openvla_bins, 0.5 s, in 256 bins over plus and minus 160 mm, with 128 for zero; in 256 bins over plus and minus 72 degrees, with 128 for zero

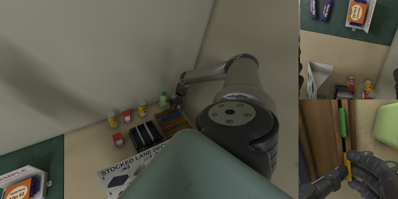R 194 53 970, -6 56 82, -41 -77 49, 1, tips 0 -9 144, 23 7 146, 0 10 146, -23 5 146. L -518 127 266, 0 68 74, -51 -63 58, 126, tips 0 76 145, 23 -74 147, 0 -74 147, -23 -74 147. Base. Head -46 47. Camera 799, 0 -67 -74

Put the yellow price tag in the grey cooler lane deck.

109 118 73 128 101 98 0 128 128 128 128 128 128 128 128 128 128 128 128 128 128 128 128 128 128 255 128 128 128 128 128 128 128 128 128 128 128 128 128 128 128 128 128
